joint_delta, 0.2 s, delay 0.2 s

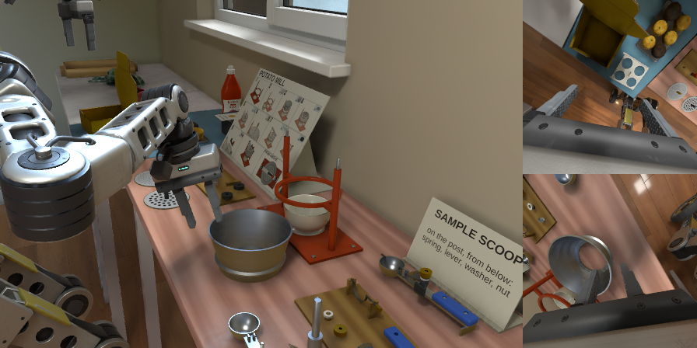R joints 121 102 -121 142 -109 91 -13, 289 -377 99, 21 -16 -96, -77 58 -27, 38. L joints -13 119 27 93 119 -99 24, 380 420 300, 0 0 -100, 16 -99 0, 110. Torso joints 296. Base. Camera -92 -1003 494, 58 71 -39, 78 -63 1

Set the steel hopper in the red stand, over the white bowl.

R470492471483461454503500 B500500500
